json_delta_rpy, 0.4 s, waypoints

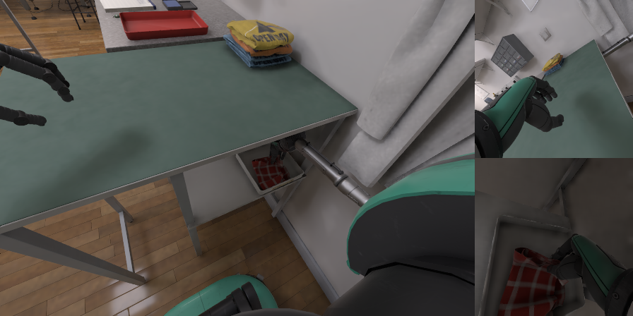R 504 -454 588, -14 8 -99, 84 -51 -16, 1, tips 14 36 126, 20 52 126, 4 53 126, -12 47 121, -27 49 110. L 514 95 1003, 16 -41 -90, -32 84 -44, 40, tips 15 -19 124, 21 -74 125, 4 -74 125, -13 -75 121, -28 -76 110. Base. Head -28 42. Camera 158 -39 1222, 51 -35 -79, -46 -88 9

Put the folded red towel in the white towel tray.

{"right": {"position": {"x": 22.3, "y": -8.5, "z": -7.7}, "rotation": {"roll": 0.1, "pitch": -0.1, "yaw": 0.1}, "grip": 0.00, "thumb": {"thumb_x": 4.9, "thumb_y": 34.4, "thumb_z": -15.1}, "index": {"index_x": -0.3, "index_y": -18.3, "index_z": -7.7}, "middle": {"middle_x": 0.4, "middle_y": -9.4, "middle_z": -4.5}, "ring": {"ring_x": 0.3, "ring_y": -1.6, "ring_z": -0.8}, "little": {"little_x": 0.1, "little_y": 0.0, "little_z": 0.0}}, "left": {"position": {"x": 0.0, "y": 0.1, "z": 0.0}, "rotation": {"roll": 0.5, "pitch": -0.2, "yaw": -0.4}, "thumb": {"thumb_x": 0.1, "thumb_y": 0.1, "thumb_z": 0.0}, "index": {"index_x": 0.0, "index_y": -0.1, "index_z": 0.0}, "middle": {"middle_x": 0.0, "middle_y": -0.1, "middle_z": 0.0}, "ring": {"ring_x": 0.0, "ring_y": -0.1, "ring_z": 0.0}, "little": {"little_x": 0.0, "little_y": -0.2, "little_z": 0.0}}, "base": {"forward": -0.3, "left": 0.0, "turn_left": 0.0}}
